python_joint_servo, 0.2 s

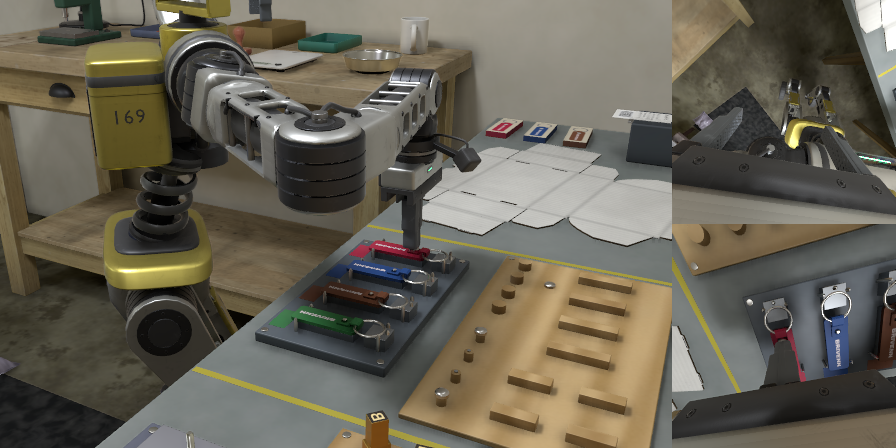R joints 78 82 -77 137 -91 92 -83, 296 -290 42, 2 -1 -100, -67 -74 -1, 0. L joints 14 130 43 127 -23 100 -124, 178 216 302, 0 0 -100, 0 -100 0, 110. Torso joints 423. Base. Camera -52 -1162 457, 24 89 -39, 96 -26 0
right.servo_j([1.369, 1.425, -1.343, 2.388, -1.589, 1.606, -1.441])
right.gripper.move(0.000)
left.servo_j([0.244, 2.265, 0.755, 2.225, -0.393, 1.739, -2.167])
left.gripper.move(0.110)
torso.move(0.423)
base.move(0.000, 0.000, 0.000)

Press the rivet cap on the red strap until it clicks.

right.servo_j([1.375, 1.422, -1.334, 2.380, -1.561, 1.622, -1.447])
left.servo_j([0.243, 2.269, 0.757, 2.217, -0.390, 1.743, -2.169])
torso.move(0.422)
